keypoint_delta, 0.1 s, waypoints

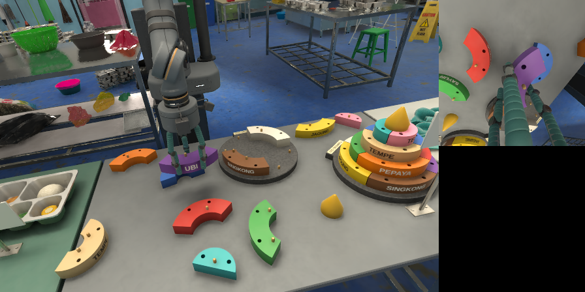R -135 458 574, -1 100 0, -96 -1 26, 67. Base. Camera 582, -6 57 82, 99 10 0

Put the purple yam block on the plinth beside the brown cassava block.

R549481514494500513507500490 B500499500
